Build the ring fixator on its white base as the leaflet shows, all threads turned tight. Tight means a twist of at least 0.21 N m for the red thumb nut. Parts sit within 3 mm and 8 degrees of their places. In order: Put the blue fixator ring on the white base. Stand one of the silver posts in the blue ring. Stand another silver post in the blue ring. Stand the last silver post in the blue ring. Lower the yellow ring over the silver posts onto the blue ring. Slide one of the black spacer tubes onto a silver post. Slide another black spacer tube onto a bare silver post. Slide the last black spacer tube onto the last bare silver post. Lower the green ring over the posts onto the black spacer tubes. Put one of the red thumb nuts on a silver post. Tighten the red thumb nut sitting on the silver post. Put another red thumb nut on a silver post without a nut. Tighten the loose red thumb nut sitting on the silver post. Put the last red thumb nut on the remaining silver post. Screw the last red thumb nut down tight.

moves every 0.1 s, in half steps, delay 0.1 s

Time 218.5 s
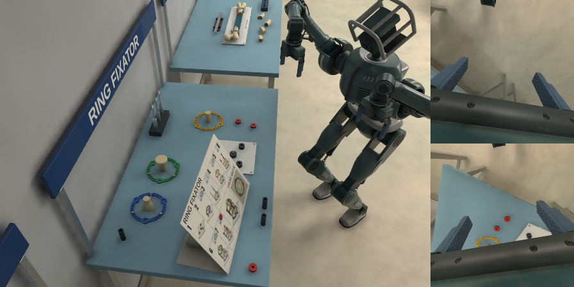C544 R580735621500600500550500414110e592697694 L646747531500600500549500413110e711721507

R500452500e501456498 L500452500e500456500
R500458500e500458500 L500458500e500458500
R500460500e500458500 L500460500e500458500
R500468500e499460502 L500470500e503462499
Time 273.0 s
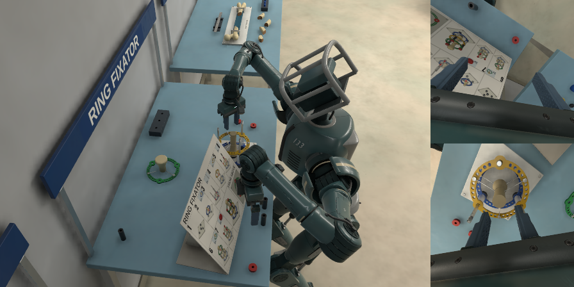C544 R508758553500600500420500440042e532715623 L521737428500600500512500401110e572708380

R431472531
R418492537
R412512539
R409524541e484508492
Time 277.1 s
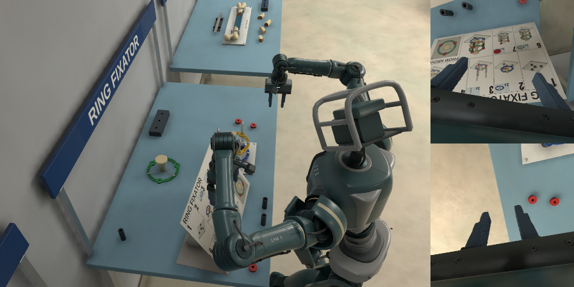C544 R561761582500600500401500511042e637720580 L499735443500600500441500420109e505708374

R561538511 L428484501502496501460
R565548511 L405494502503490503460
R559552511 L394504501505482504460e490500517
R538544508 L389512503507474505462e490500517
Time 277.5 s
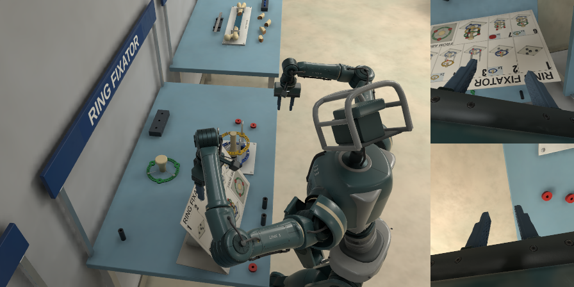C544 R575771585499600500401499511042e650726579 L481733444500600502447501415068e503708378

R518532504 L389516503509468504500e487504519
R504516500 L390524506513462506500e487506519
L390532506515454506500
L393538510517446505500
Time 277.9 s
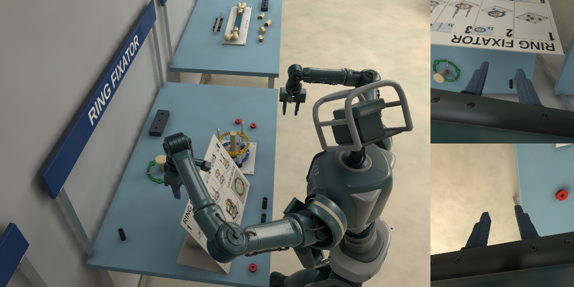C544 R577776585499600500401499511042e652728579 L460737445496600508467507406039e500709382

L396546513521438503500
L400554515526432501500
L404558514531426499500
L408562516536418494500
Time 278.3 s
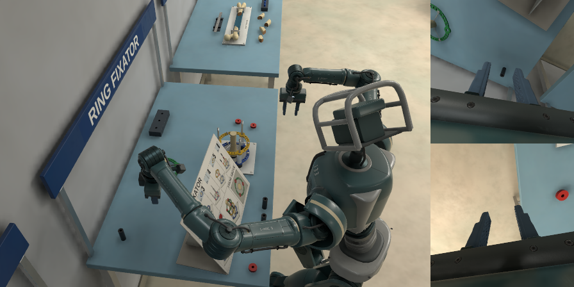C544 R577776585499600500401500511042e652728579 L439747447489597521512522403039e496714386

L412566516539414491500e488530508
L420568513543414486500e488532503
L428568510547414482500e491538496
L437568505550414476500
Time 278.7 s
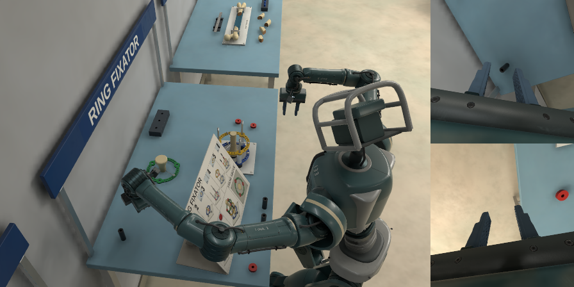C544 R577775585500600500401500511042e652728579 L421761450479590538566541438039e493721387

L442568503552416472500
L450566500555420470500
L457566498557424466500
L463562495556430463500
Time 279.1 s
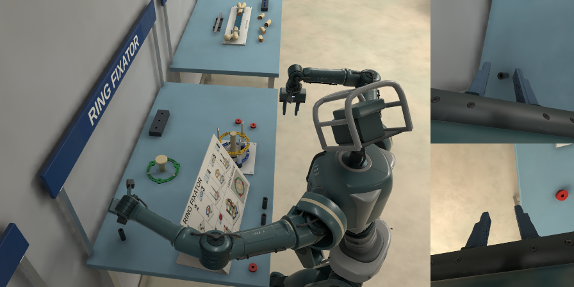C544 R577775585499600500401500511042e652728579 L409775451469578555594535503039e492731385

L469556495553438464500
L478540495541454472500
L487526494526472481500
L495510498513486490500
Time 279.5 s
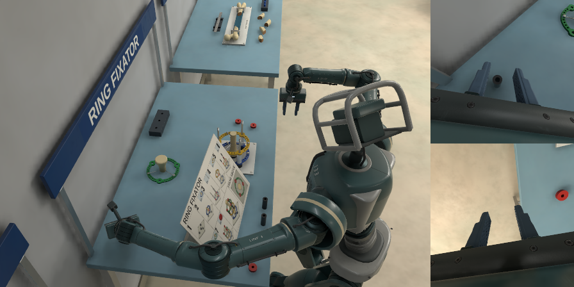C544 R577775585500600500401500511042e652728579 L403785450462566565588504547039e492738384

hold
L500500500
hold
L500504500
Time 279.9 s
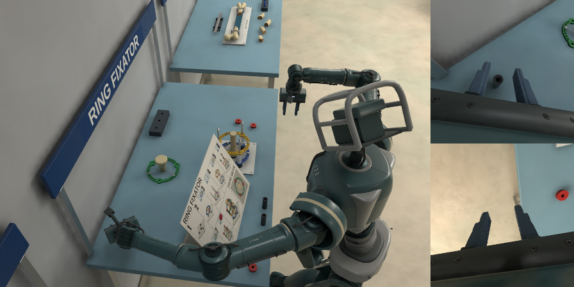C544 R577775585500600500401500511042e652728579 L403786449462564566586500550039e492739384

L498512504
L498526505500502500500
L497546503
L497558501500500500491
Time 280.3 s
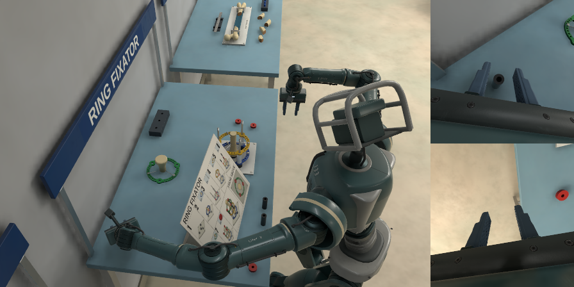C544 R577775585500600500401500511042e652728579 L402793450462565566587500549039e492741386

L499552502
L500532500
L500514500
hold
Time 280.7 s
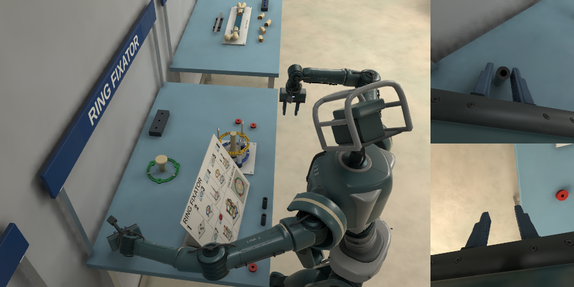C544 R577775585500600500401500511042e652728579 L402799450462564566587500550030e491745388

hold
L500500500500500500470
hold
hold
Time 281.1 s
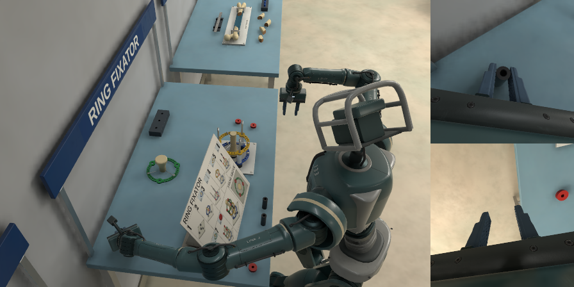C544 R577775585500600500401500511042e652728579 L402799450462564566587500550019e491745388

hold
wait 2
L500486500
L500466500e501476494
L500436500
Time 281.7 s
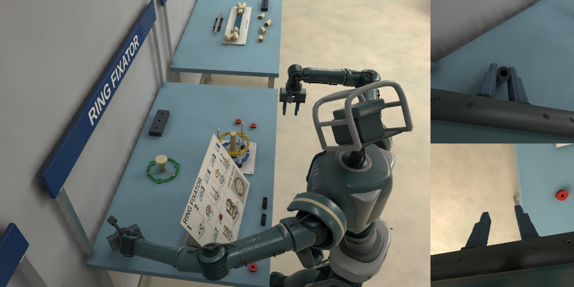C544 R577775585500600500401500511042e652728579 L402797450462564566587500550019e491743387

L501412503
L507398510
L512394518500498500500
L519400530500496500500
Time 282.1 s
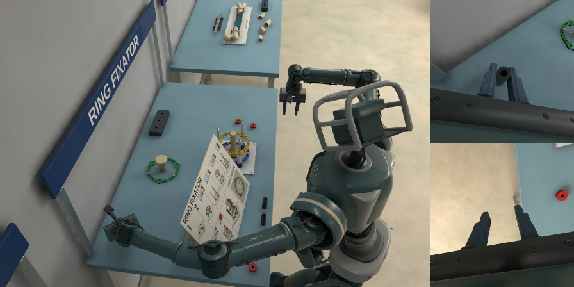C544 R577775585500600500401500511042e652728579 L403779452462564566587500550019e493734384

L528408545500494500500
L538422558500494500500e510450498
L544432570500494500500e505450509
L548448578500492500500e504454515
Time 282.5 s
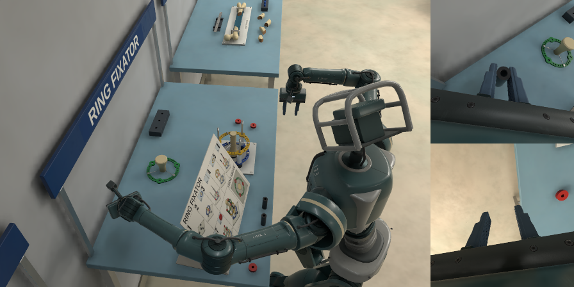C544 R577775585500600500401500511042e652728579 L410760462459565564584500554019e494723384

L552458584501492498500e504456521
L556466586501492498500
L556468586500492500500e500466535
L557470589500492500500
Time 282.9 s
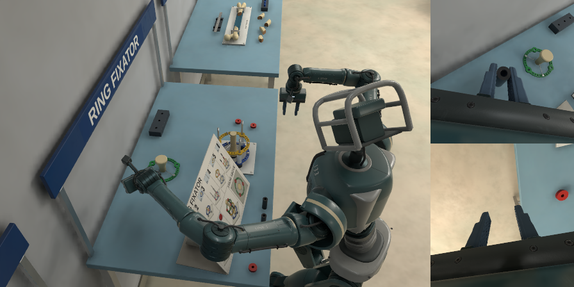C544 R577775585500600500401500511042e652728579 L421752479455565561581500559019e495715390

L557468589503494499500
L558468587503494499500
L559472585501492498500e502468555
L564474583500492500500e505468557
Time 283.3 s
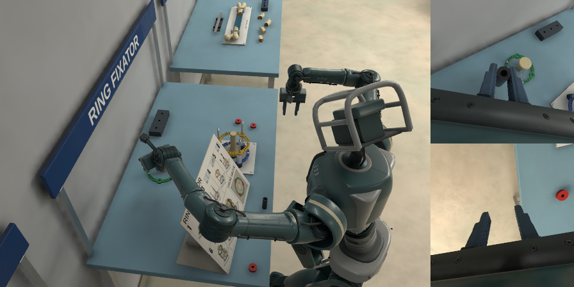C544 R577775585500600500401500511042e652728579 L433745498452565559578500563019e495707401

L568476578500494500500
L576476571500496500500
L585480566501496498500
L590484559501496498500
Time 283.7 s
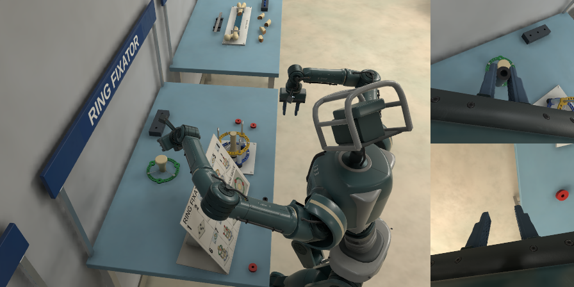C544 R577776585500600500401500511042e652728579 L448740514449565557575500566019e498699412

L593488552500496500500
L598492546500496500500e532460542
L601496538e534460541
L604496533499496497500
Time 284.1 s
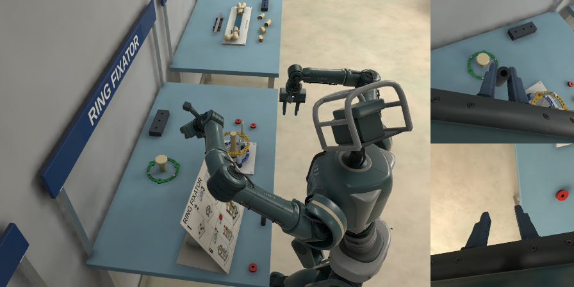C544 R577776585500600500401500511042e652728579 L469738525448565555573500568019e504691421

L605498529
L605500529
L603502528500500500500
L603508528
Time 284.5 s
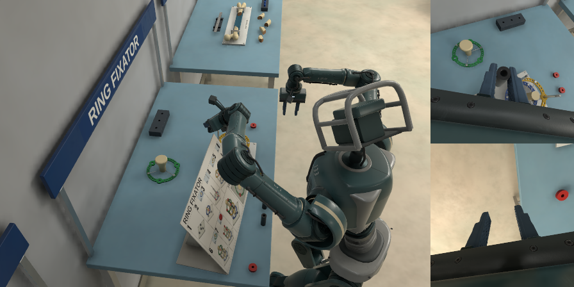C544 R577775585500600500401500511042e652728579 L491738531447565554572500570019e512685430

L602518527e545478551
L590530524
L569538517
L543540512
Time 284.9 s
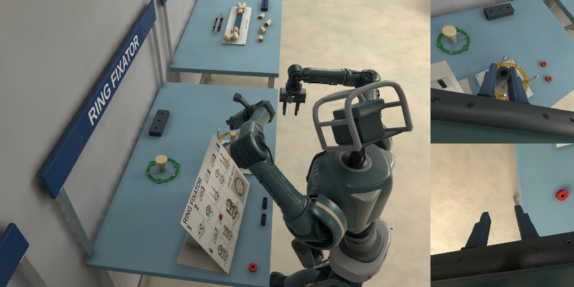C544 R577776585500600500401500511042e652728579 L512743537447565554571500570019e520683440

L521534507
L508520501
hold
hold
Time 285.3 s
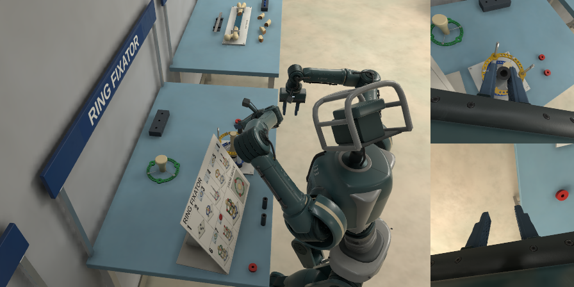C544 R577775585500600500401500511042e652728579 L515748538447565554572500570019e520684443

hold
L497514501500498500500
L497530501
L497542501
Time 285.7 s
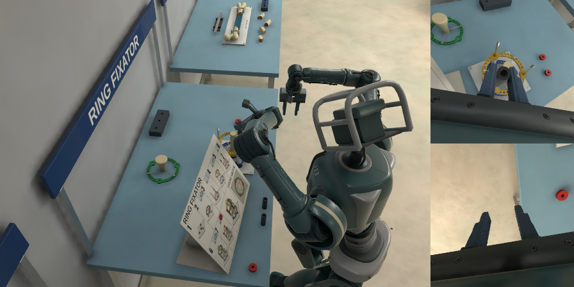C544 R577775585500600500401500511042e652728579 L515751538447565554571500570019e520685444

L500544500e499510517
L502542501e501510518
L500538500e498512514
L501538498e496514514
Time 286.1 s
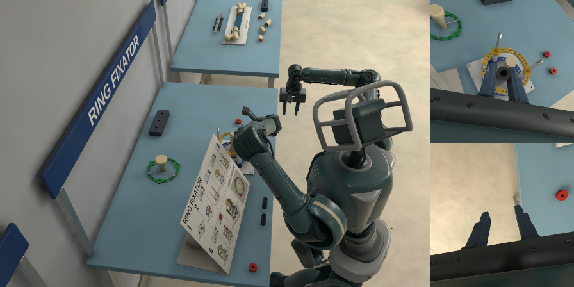C544 R577775585499600500401499511042e652728579 L515758538446564554571500570019e520687448

L501548498e495518517
L500552500e494520519
L500552500e494522519
R499500502 L501552498e494522519
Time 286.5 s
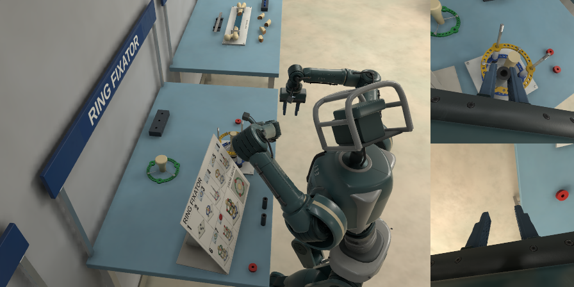C544 R577775585499600500401499511042e652728579 L515766538446564555571500570019e519690451

L499552497e493522521
L500552500e493522521
L500552500e494524519
L501548498
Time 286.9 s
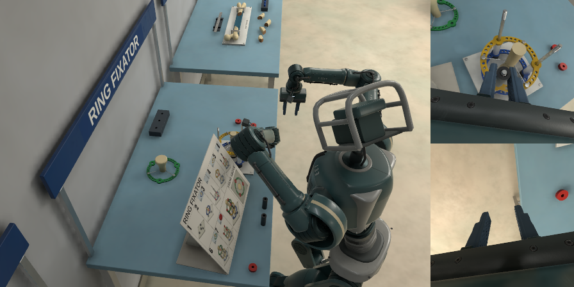C544 R577775585499600500401499511042e652728579 L515773538446564555571500570019e518694454

L501542498
L501530498
L501522498
hold
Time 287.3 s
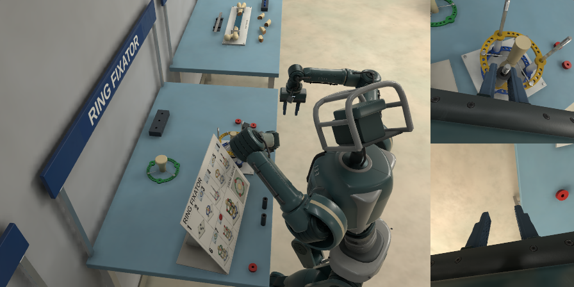C544 R577775585499600500401499511042e652728579 L515776538445563555571500570019e518695456

hold
R499502502501500498497 L501512498
L501504498497500497517
L501502498
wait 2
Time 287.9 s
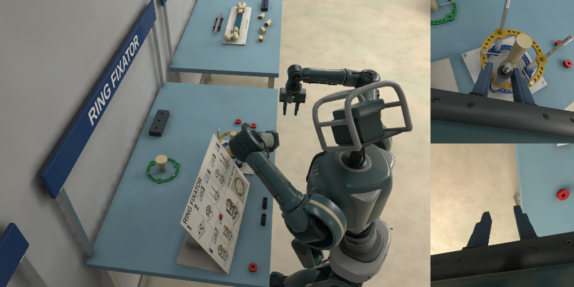C544 R577775586500600500401500511039e652728579 L515776538446565554571500570036e517695455

L499496502
L497484501
L498468499
L498438495e508464471
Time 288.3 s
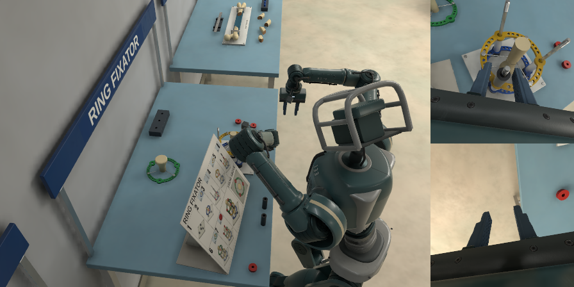C544 R577775586500600500401500511039e652728579 L515772538447565554571500570036e517694453

R499500497 L496416489496500498500e511452455
R496502485 L494408478487500490500
R491502465 L492412464478500480500
R484502436500502500500 L489420447475500473500
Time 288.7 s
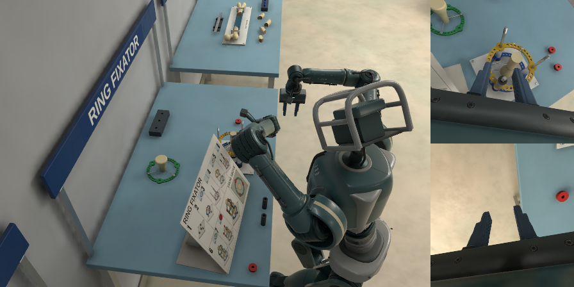C544 R576776582500600500401500511039e651728579 L514755533452573548571500570036e518685442

R480504412 L486432433475500473500
R475506399500502500500e470482504 L482448418474500475500
R473506394499502502500 L480462408472500474500
R473504392499504502500 L476472400472500474500
